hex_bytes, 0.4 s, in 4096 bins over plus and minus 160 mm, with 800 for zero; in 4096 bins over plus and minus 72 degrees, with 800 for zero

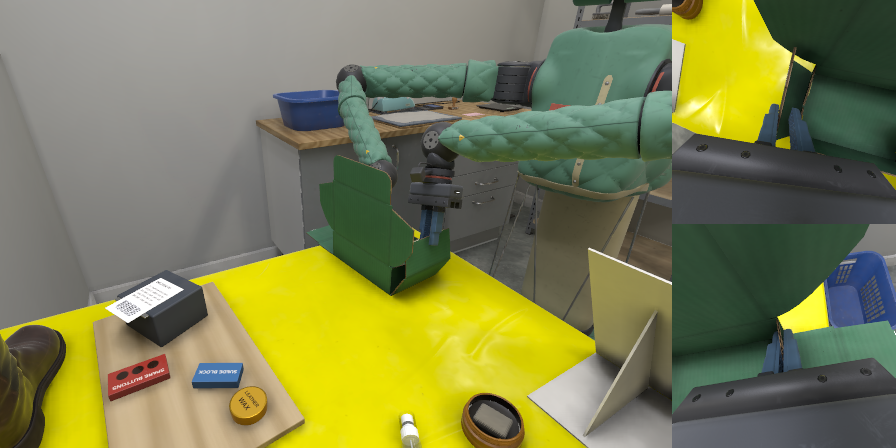R 1 472 881, -58 70 -42, -59 0 81, 2. L 199 386 713, -12 93 -35, -57 23 79, 16. Base. Camera 1267, -1 44 90, 100 1 0

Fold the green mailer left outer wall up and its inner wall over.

8057EF7F8800800800FF47EC4998A658A84D71698D800800800
